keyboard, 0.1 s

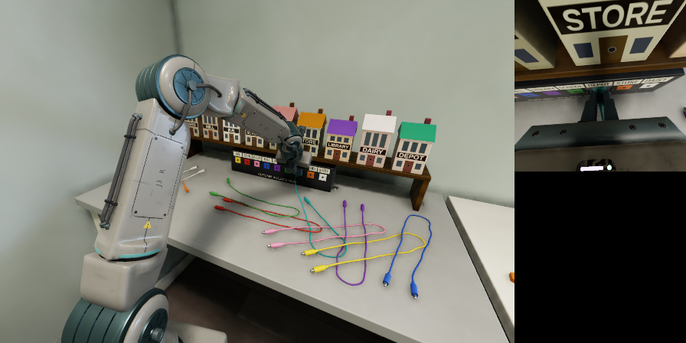R 152 362 764, 29 77 58, 90 -1 -44, 10. Base. Camera 430, 0 43 90, 100 -1 0

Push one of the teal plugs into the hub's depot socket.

> x10
